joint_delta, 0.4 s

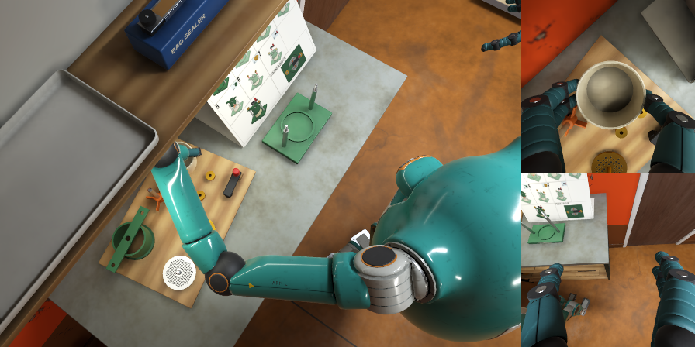R joints 4 73 68 136 104 -98 110, 320 -375 312, 66 25 -71, 35 -94 0, 126, tips 0 -75 146, 12 74 147, -12 74 147. L joints 54 61 -12 79 -115 94 -100, 585 428 89, 29 -9 -95, -38 -93 -2, 83, tips 0 54 145, 12 -45 146, -12 -46 146. Torso joints 455. Base. Camera 159 435 1048, 25 -17 -95, -58 -81 -1

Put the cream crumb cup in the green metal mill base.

R500500499500499501500500t500500500i500500500m500500500 L470510501744463550625485t500485500i500513499m500513499 B500500500
